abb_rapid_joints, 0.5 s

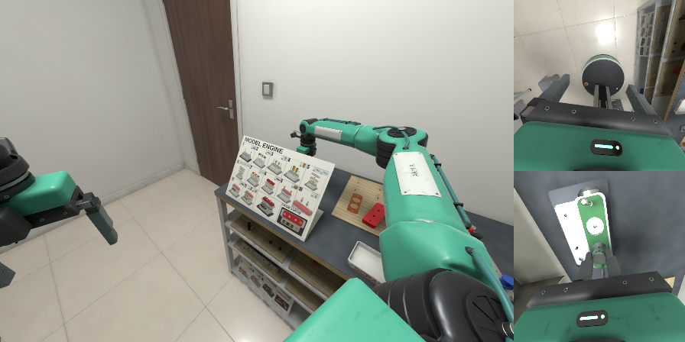R joints 107 61 -121 58 105 -81 -21, 641 -653 99, 0 -1 -100, 25 -97 1, 24. L joints 117 39 -83 120 -60 99 -95, 411 122 318, 0 0 -100, 0 -100 0, 110. Torso joints 552. Base. Head -32 33. Camera 130 -49 564, 71 -44 -55, -53 -85 0
T_ROB_R: MoveAbsJ [106.9,60.6,-121.1,57.8,105.0,-80.8,-20.6], vmax, fine, tool0;
T_ROB_R: g_MoveTo 24.5;
T_ROB_L: MoveAbsJ [116.6,38.7,-83.2,120.3,-60.1,98.9,-94.7], vmax, fine, tool0;
T_ROB_L: g_MoveTo 110.0;
Set_torso [552.5];
Set_base [0.0,0.0,0.0];
Set_head [-32.1,33.0];

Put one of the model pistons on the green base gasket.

T_ROB_R: MoveAbsJ [105.5,60.6,-120.8,57.7,105.0,-79.7,-20.6], vmax, fine, tool0;
T_ROB_R: g_MoveTo 1.4;
Set_base [0.0,0.1,0.0];
